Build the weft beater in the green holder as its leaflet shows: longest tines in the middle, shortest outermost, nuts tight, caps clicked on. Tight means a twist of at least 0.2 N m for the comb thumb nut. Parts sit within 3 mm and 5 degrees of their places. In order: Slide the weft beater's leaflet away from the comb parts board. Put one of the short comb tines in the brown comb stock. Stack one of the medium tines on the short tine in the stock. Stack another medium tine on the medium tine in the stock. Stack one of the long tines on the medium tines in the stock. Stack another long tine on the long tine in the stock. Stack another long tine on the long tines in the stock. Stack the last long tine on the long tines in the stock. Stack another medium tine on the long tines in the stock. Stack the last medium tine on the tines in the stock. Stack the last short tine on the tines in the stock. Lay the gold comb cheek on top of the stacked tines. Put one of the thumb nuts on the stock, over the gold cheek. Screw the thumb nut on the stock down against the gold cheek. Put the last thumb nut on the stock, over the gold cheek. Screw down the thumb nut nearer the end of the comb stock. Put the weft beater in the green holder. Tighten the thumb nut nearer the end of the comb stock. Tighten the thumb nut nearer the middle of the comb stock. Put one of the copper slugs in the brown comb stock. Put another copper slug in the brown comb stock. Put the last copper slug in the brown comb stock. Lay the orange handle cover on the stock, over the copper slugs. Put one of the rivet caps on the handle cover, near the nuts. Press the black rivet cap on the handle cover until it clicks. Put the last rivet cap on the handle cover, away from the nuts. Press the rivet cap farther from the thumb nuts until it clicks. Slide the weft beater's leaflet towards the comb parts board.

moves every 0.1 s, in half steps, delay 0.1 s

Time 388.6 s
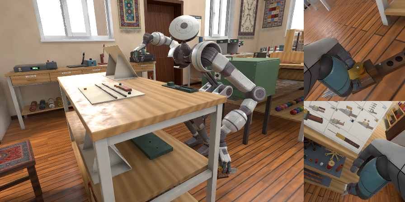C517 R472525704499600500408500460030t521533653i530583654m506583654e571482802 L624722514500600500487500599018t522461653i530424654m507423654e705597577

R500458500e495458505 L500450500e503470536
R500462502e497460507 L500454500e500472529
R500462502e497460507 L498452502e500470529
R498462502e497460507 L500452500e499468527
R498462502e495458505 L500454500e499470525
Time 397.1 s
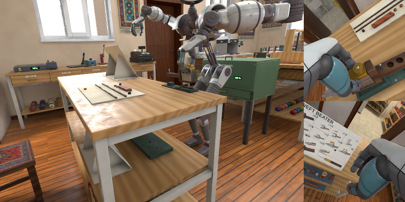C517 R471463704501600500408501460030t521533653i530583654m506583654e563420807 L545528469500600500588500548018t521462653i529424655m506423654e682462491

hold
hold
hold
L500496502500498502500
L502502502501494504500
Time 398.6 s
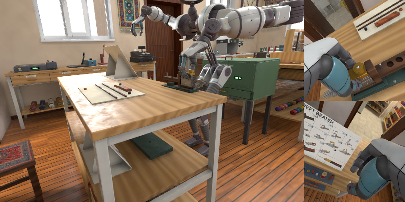C517 R471463704501600500408501460030t521533653i530583654m506583654e563420807 L545535470494600501584505554018t521462653i529424655m506423654e684463492

hold
L502492502502502502500
L503494504502504502500
L503496504
L502496502
hold
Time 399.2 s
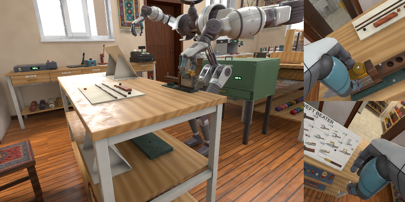C517 R471463704501600500408501460030t521533653i530583654m506583654e563420807 L545536470493600502585505553018t521462653i529424655m506423654e685463493

L500494500
L500494502
hold
L500494502
L500494502
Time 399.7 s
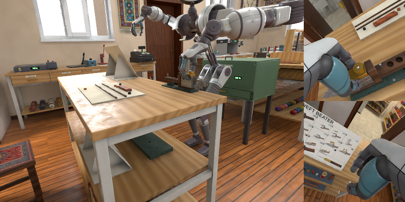C517 R471463704501600500408501460030t521533653i530583654m506583654e563420807 L545537470493600502585505553018t521462653i529424655m506423654e685463493

L500494502
L500494502
L502496502
L502498502
L500500502
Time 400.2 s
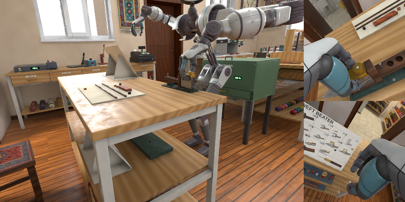C517 R471463704501600500408501460030t521533653i530583654m506583654e563420807 L545538470493600503585505553018t521462653i529424654m506423654e685463492

L500500502
L500502502
L500490502
L500490502
hold
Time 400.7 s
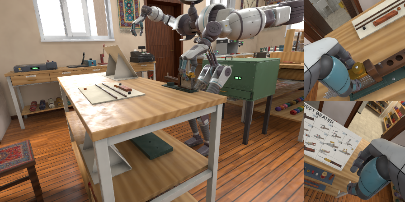C517 R471463704500600500408501460030t521533653i530583654m506583654e563420807 L545538470493600503585505553018t521462653i529424654m506423654e685463492

hold
hold
hold
hold
L500492500500502500500
L502492500
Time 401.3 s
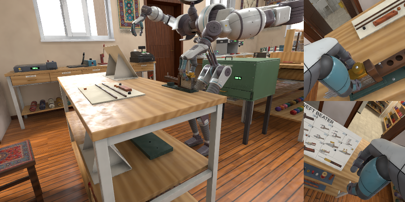C517 R471463704501600500408501460030t521533653i530583654m506583654e563420807 L545538470493600503585505553018t521462653i529424654m506423654e685463492

hold
L502492500
L502492498
hold
L502494500498500498500
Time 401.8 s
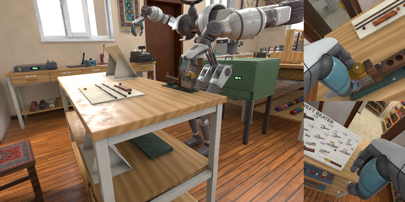C517 R471463704501600500408501460030t521533653i530583654m506583654e563420807 L545538469493600503585505552018t522462653i529424654m506423654e685463493

L501494504497500496500
L499496504495500497500
L499496504495500497500
L499498506495500497500
hold
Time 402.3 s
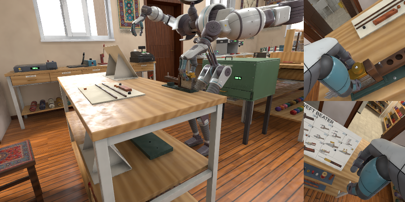C517 R471463704500600500409501460030t521533653i530583654m506583654e563420807 L545538469495600500585504552018t521462653i529424654m506423654e684463492

L497500507495500497500
L497502507
hold
L501504504
hold
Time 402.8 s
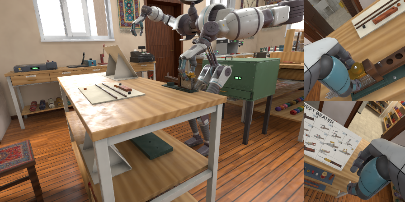C517 R471463704500600500409501460030t521533653i530583654m506583654e563420807 L545538470496600497585505552018t521462653i529424654m506423654e683463492

L500492500500500500500
L500492502
hold
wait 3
L499490504
L499488504
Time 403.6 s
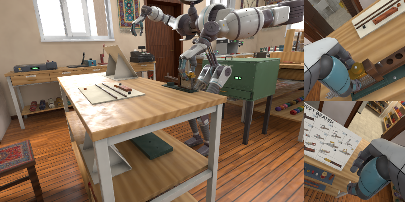C517 R471463704500600500408501460030t521533653i530583654m506583654e563420807 L545538470496600497585505552018t521462653i529424654m506423655e683463492

L500488502
L502490498
L503490495
L504490497
L502490500500500498500
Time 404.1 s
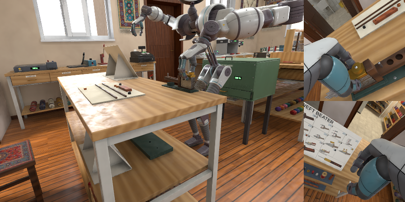C517 R471463704501600500408501460030t521533653i530583654m506583654e563420807 L545537469496600497585505552018t521462653i529424654m506423654e684463492

hold
hold
hold
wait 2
L502492500
L504492499
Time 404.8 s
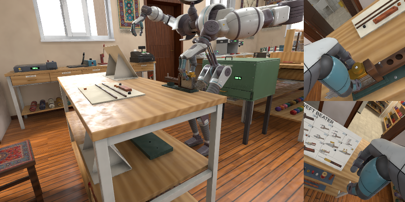C517 R471463704501600500408501460030t521533653i530583654m506583654e563420807 L545537469497600497585504552018t522462653i529424654m506423654e683463492

hold
L502490502
hold
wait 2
L500492502498500498500
L499492504495500497500
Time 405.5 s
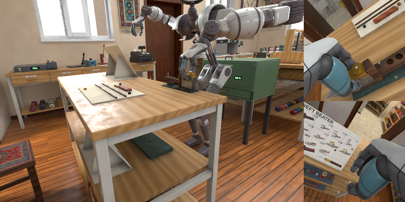C517 R471463704501600500408501460030t521533653i530583654m506583654e563420807 L546537469497600497585504552018t522462653i530424654m506423655e684463492

L499494504
L499494504497500496500
L501494504497500496500
L501494504
L501494504498500498500
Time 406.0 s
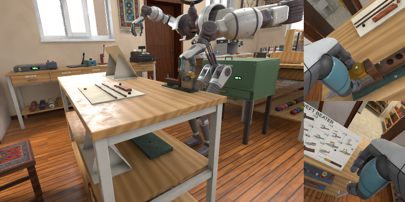C517 R471463704501600500408501460030t521533653i530583654m506583654e563420807 L545538470499600494586504552018t522462653i530424654m506423654e682463491

L500494502i500523491m501511495
L502496502
hold
L501498504
hold
hold
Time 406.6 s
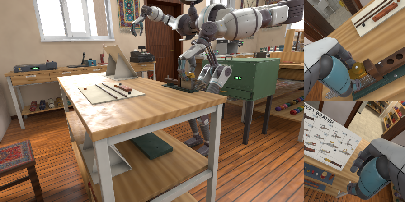C517 R471463704501600500408501460030t521533653i530583654m506583654e563420807 L545538470499600493585504552018t522462653i531424655m506423654e682462491

L500492502500500500500
hold
L500492502
hold
L500490502
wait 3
R500502500i500501500 Lt502471490i498521491
R499508486t500496500i500504500m500504500 L500504502t501486496i499510497m500505498
R497518466498500498500t500493500i500507500m500507500 L502508502t501500500i501500500m500500501
R492532438495500497500t500490500i500510500m500510500 Lt501500500i501499500m500499500
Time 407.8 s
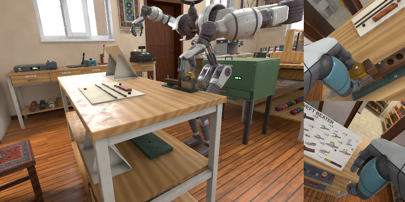C517 R471463703500600500409500460032t521532653i530584654m506584654e562421807 L545539470499600493585505552018t522463653i531424654m506423654e682462491

R485540415493498497500t500490500i500510500m500509500 Lt500501500
R486538419i500506500e380594483 Li500500499m500500499
R489530437496500499500e394608480 Lt500501500m500499500
R495522452t500499500e403624472 Lt500505500i500495500m500494500
R497520456496500499500e403634462 Lt499509500i499490501m500491500
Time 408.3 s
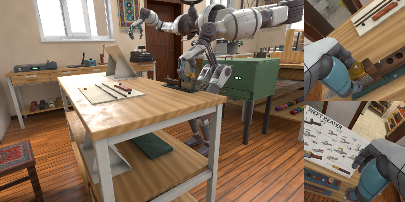C517 R469471686502600497409501459055t521520653i530596654m506596654e536439803 L545539470499600493585504552023t522465653i532422654m506421655e682463491

R495522454e411622454 Lt499510500i499488500m500490500
R494526438496498499500e410606438 Lt500509500i499490500m500491500
R495536422496498499500e408602429 Lt500505500i499494500
R496540409495498497500e405598415 L500496498t500502500
R500542396493500497500 L500484498502500500500
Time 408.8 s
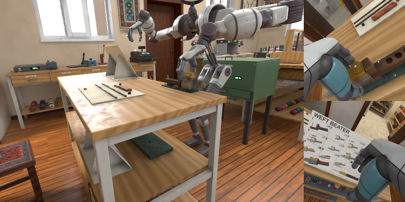C517 R468478670504600492409500459056t521520653i530596654m506596654e513469790 L545539470499600493585504552049t522477653i530408655m506408655e682463491

R506546385491500496500 L500472500504500499500
R511546380489498496500 L498458500506500499500
R517544378489498496500 L500452498506500499500
R523540379489498496500 L501446496506500499500
R529538380489498496500 L505450493506500499500
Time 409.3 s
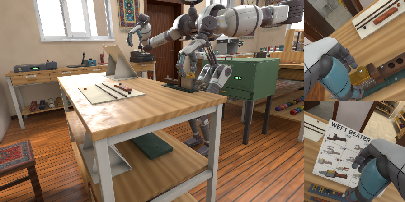C517 R469490641508598484409501458056t521520653i530596654m506596654e492491763 L545531470500600496585502552050t521477653i530407655m506407655e682463491

R535536381489498496500 L511458482504502499500
R541532380487498496500e471558387 L519470472
R544530381487498495500e480558388 L519480472502500500500
R546530383487498494500e486554391 L515490481
R546532385487498494500e491550394 L506496491
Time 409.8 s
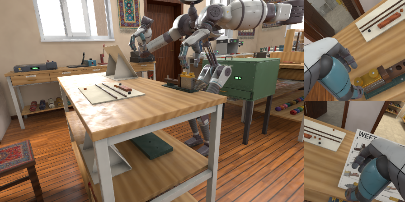C517 R478497612512596476410500456056t521520653i530596654m506596654e482506734 L548522466501600499586500551050t521477653i530407655m506407655e685464493

R548530382487498495500e496548397
R546532383487498494500e504546397
R546532385487498495500e511546400 L500500500
R548534384487498495500e518546405
R548536384487496495500e522544408
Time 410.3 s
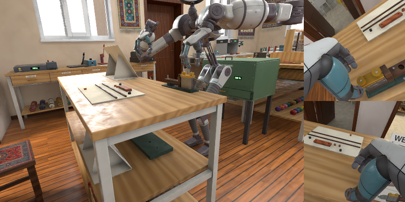C517 R491506578519592465411501454056t521520653i530596654m506596654e482517706 L549521464501600500586499552050t521477653i530407655m506407655e686465493

R546538385487496495500e527540411
R545542387489498494500e530540416
R545540389489498494500e535536420
R544542393489498494500e538536425
R542542396489498496500e531526433
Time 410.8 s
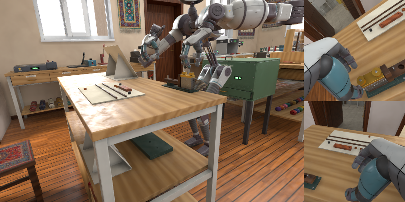C517 R504515548525587458413501451056t521520653i530596654m506596654e489527682 L549521464501600500586499552050t521477653i530407655m506407655e686464493

R541542398489498496500e503492444
R540544402489498496500e478458453
R537550411491498496500e467444460
R531556429493498497500e473448465
R524556446496500499500e490474471
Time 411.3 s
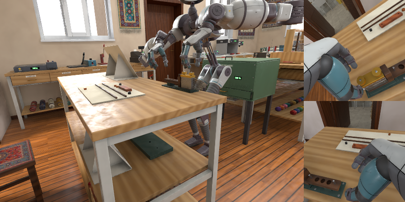C517 R515525524529583452414501449056t521520653i530596654m506596654e489523666 L549521464501600500586499552050t521477653i530407655m506407655e686465493

R514546467e505498483
R509530482
R503514493
hold
hold
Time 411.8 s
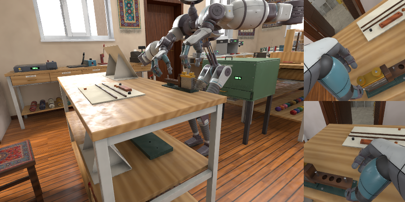C517 R520536513530581450414500449056t521520653i530596654m506596654e489520661 L549521464501600500586499552050t521477653i530407655m506407655e686464493

hold
hold
hold
L500502498
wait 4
Le498508500
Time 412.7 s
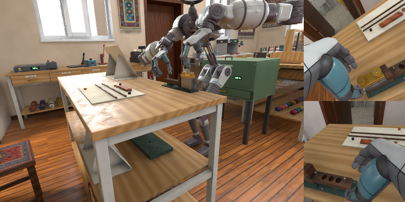C517 R520537513530581450414500449056t521520653i530596654m506596654e489520661 L549522464501600500586499552050t521477653i530407655m506407655e686464493

Le500516502
Le500518502
L498500500e496520501
Le500522502
Le496528503
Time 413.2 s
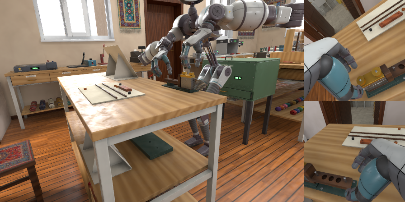C517 R520537513530581450414500449056t521520653i530596654m506596654e489521661 L549522464501600500586499551050t521477653i530407655m506407655e685468493

hold
Le501526504
Le499530504
Le497534505
Le497530505
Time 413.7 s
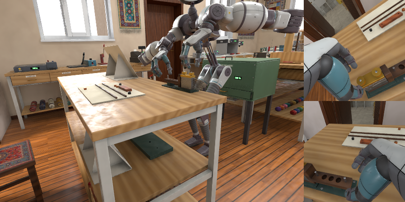C517 R520537513530581450414500449056t521520653i530596654m506596654e489521661 L549522464501600500586499551050t521477653i530407655m506407655e685475494

Le495534505
Le495536505
Le493538505
Le493540507
Le489542508
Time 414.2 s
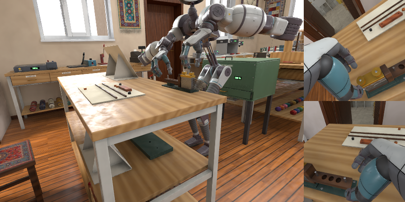C517 R520537513530581450414500449056t521520653i530596654m506596654e489521661 L549522464501600500586499552050t521477653i530407655m506407655e684484496

Le487544509
L500500500e487546509
Le486550511
Le482552512
Le480548512
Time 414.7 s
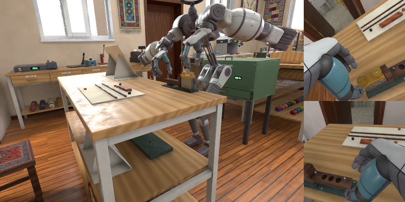C517 R520537513530581450414500449056t521520653i530596654m506596654e489521661 L549522464501600500586499552050t521477653i530407655m506407655e681495498

hold
hold
hold
Li500499500
Lt500506502i500492502m500496501
Lt500519502i501483502m501484502
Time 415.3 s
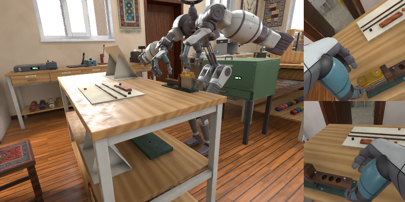C517 R520537513530581450414500449056t521520653i530596654m506596654e489520661 L549522464501600500586499552050t521477653i530407655m506407655e678501499

Lt500528500i503472500m502472501
Lt500526497i503474497m503470498
Lt500518497i502483497m502480498
Li501494498
hold
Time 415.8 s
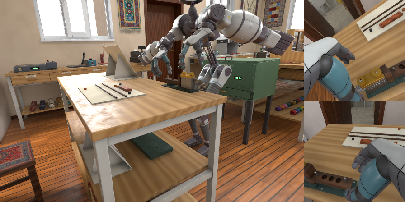C517 R520537513530581450414500449056t521520653i530596654m506596654e489520661 L549522464501600500586499552116t521510653i533373655m509373655e678501499

hold
hold
R506512491t500501500m500499500 L500500500500492500500t500495502i500503501
R513524481t500504500i500496500m500496500 L500502500500482500500t500490502i500507501m500504500
R517534474i500498500m500499500 L500502500500474500500t500488501i500510501m500507500
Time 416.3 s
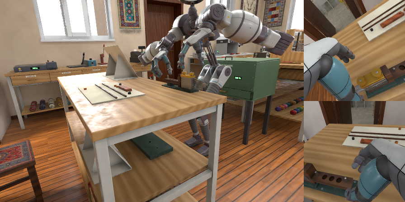C517 R521538512530581450414500449055t521520653i530596654m506595654e489521661 L549522464501600500584499555119t521511653i533372654m509370655e678501499

R517534474t501514498i500491499m500496499 L500502500500468502500t500488500i500510500m500510500
R514532479t500501500i500498500m500498500 L500502500500466502500t500490500i500509500m500510500
R509524486t500506500i500496500m500497500 L502504500500466502500t500490500i500509500m500510500
R505510493t500496501i500502501m500500501 L500502500500466500500t500490500i500510500m500510500
L500504500500466500500t500489500i500510500m500511500
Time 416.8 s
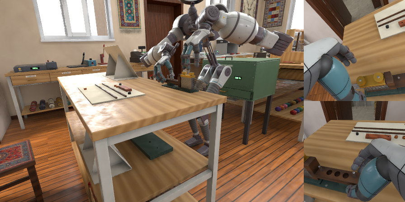C517 R524545507530581450414500449042t522528653i530590654m506591654e493524656 L549522464499600501567500574088t521494653i533388655m509384655e677502499

R500500500 L500502500500466500500t500490500i500510500m500511500
L500502500500466502500t500491500i500510500m500511500
L500502500500466502500t500492500i500511500m500510500
L500502500500468500500t500492500i500511500m500510500
L500502500500474500500t500492500i500511500m500511500
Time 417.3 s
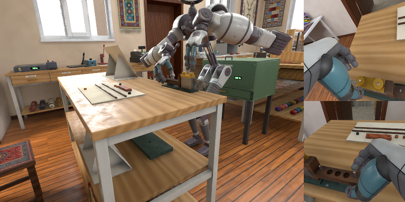C517 R524546507530581450414500449045t522525653i530591655m506592655e493524656 L549523464498600501538500592053t521478653i533406655m509403655e673501496

L500502500500482500500t500492500i500505500m500507500
Lt500497500i500504500m500505500
Lt500501500m500501500
Lt500495499i500504499m500504499
Lt500499500i500500499m500502500
Rt500502500i500497500m500498500 Lt500497499i500502499m500502499
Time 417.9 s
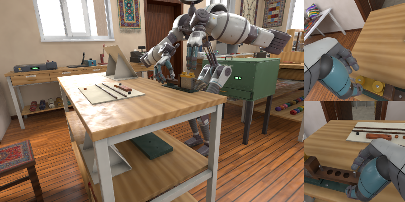C517 R524546507530581450414500449045t522525653i530591655m506592655e493524656 L549523464497600501528500596037t521471653i533416655m509413655e670500495

Rt500505500i500494500m500494500 L502512500t499500500i500499500m500501500
Rt500509500i500491500m500491500 L502524502t500497499i500500501m500502499
Rt500510500m500490500 L502528502t501491499i500503500m500504499
Rt500505500i500494500m500494500 L500524500t502485496i499507498m500507498
Rt500499499i500498499m500499499 L500520500t500503501i500499500m500499501
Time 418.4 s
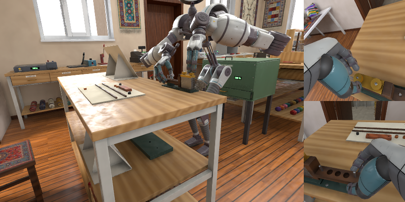C517 R524546507530581450414500449029t522533654i530583655m506583655e493524656 L550528464498600501528500596024t522462652i533419654m509418653e671502496

Rt501512496i500490497m500496497 L500516500
Rt502525492i499483494m500491496 Lt499511502
Rt503534489i499478493m500488496 Lt499504501
Ri499478493 Lt500501500
hold
Ri500478492 Lt500499500
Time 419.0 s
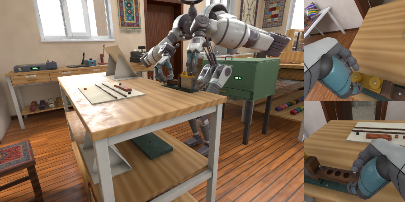C517 R524546507530581450414500449026t522535653i530581654m506581654e493524656 L550530464498600501528500596031t521468653i533417654m509417654e671503497

hold
Lt500498500i500501500m500502500
L500502500t500495500i500505500m500505500
hold
Lt500496500i500505500m500505500
L500500500500502502500t500496500i500505500m500505500
L500500500500504502500t500501500i500501500m500501500
L500500500500504500500t501488497i499505498m500504498
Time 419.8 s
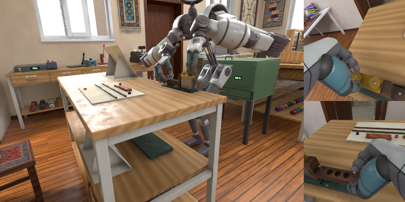C517 R524546507530581450414500449026t521535653i530581654m506581654e493524656 L550530464497600501529500596019t521463653i534422655m509424655e672503497

L498500500500504500500t502476492i498511496m499509495
L498500500500506500500t503470489i498515495m499512494
L500498500500514500500i498515495
L500498500500522500500t504470489i498517494m500512495
L500498500500534500500t503476492i498514496m500509497
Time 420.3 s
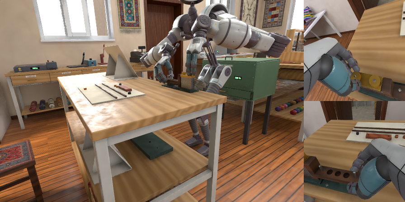C517 R524546507530581450414500449026t522535653i530581654m506581654e493524656 L550531464497600501535500594015t521460652i533422654m508426653e673504498

L500498500500540500500t502481494i498512497m500506498
L500498500500544502500t501479493i498513496m500507497
L500500500500544502500t500481494m500506498
L500500500500538500500t498483494i498512496m500505498
L500498500500530500500
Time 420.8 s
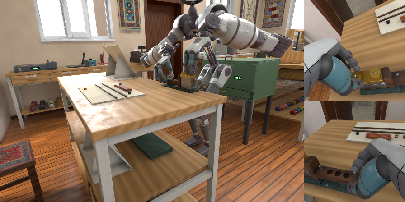C517 R524546507530581450414500449026t522535653i530580654m506581654e493524656 L550531464498600502567500574014t525459653i534422655m508427653e679505501

L498498500500518500500t497482494i498513496
hold
hold
L500498500502522502500t496483494i498512496
L500500500502546500500
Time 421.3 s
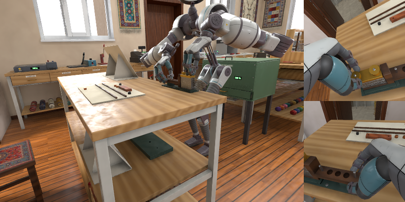C517 R524546507530581450414500449026t522535653i530580654m506581654e493524656 L550531464498600502575500567014t525459653i534422655m508427653e680504502

L500500500500568500500
L500500500500582500500
L498500498502588500500
L498500498502588500500
L498498500502580500500
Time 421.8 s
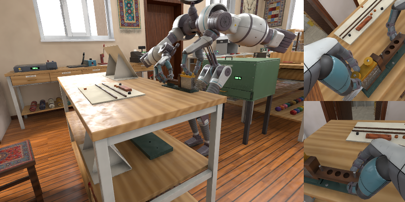C517 R524546507530581450414500449026t522535653i530580654m506581654e493524656 L550531463501600503600499506014t524459653i534422655m508427653e680498499

L500498500502566502500
L500498500502542502500t496482494i498513496
L500498502
hold
hold
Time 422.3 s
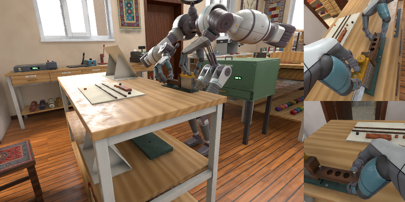C517 R524546507530581450414500449026t521535653i530580654m506581654e493524656 L549531463501600503594500467014t524459653i534423655m508427653e674491493

L500500502500512498500
L500500502500522498500
L500500502500526500500
L500498502500526500500t496483494i497512496m501504498
L500500502500518500500
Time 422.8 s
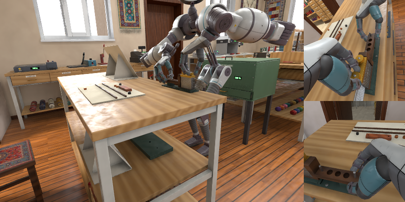C517 R524546507530581450414500449026t521535653i530580654m506581654e493524656 L549531463501600503589500454014t523459653i534423655m508427653e672489491

hold
hold
Lt497481494i498513496m500506498
L500500500500502500500
L500500500500508500500
L500500502500514498500
